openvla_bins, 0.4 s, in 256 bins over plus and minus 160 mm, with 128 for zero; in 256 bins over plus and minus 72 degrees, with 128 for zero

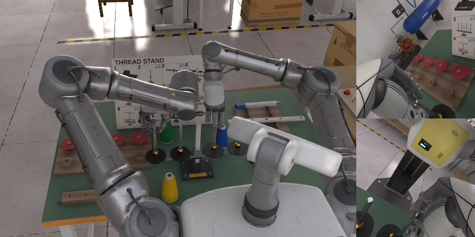R 132 15 1231, 1 77 64, -2 64 -77, 11, tips 17 38 133, 25 65 135, 7 65 135, -11 43 70. L -76 33 1206, 1 77 64, 94 20 -26, 15, tips 16 -35 134, 26 -67 135, 7 -67 135, -11 -44 71. Base. Camera 1028, -1 -77 -64

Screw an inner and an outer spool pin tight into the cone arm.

127 130 130 128 128 128 36 128 125 129 128 130 129 128 128 129 128 128 129 127 131 130 128 128 128 33 128 126 128 128 129 128 128 129 128 128 128 128 128 128 128
